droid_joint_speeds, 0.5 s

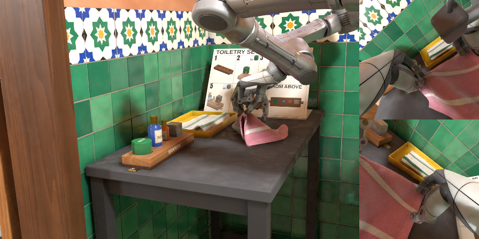R joints 50 75 -66 118 -139 58 -110, 544 -296 865, 0 0 -100, 100 -2 0, 57, tips 13 14 134, 25 87 135, 7 87 136, -11 43 71. L joints 91 12 -106 117 36 -95 136, 512 -136 922, 22 0 -97, -97 -2 -22, 1, tips 19 -50 132, 26 -67 135, 5 -66 135, -11 -46 60. Torso joints 743. Base. Camera 106 1058 1186, 46 -86 -22, -88 -47 -4

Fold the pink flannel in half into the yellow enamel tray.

[-0.10, -0.04, -0.01, 0.03, -0.16, 0.00, 0.11, 0.45, 0.000, 0.000, 0.000, 0.000, 0.000, 0.000, 0.000, 0.000, 0.000, 0.000, 0.000, 0.000, 0.00, 0.00, 0.00, 0.00, 0.00, 0.00, 0.00, 1.00, 0.000, 0.000, 0.000, 0.000, 0.000, 0.000, 0.000, 0.000, 0.000, 0.000, 0.000, 0.000, 0.000, 0.000, 0.000, 0.000]
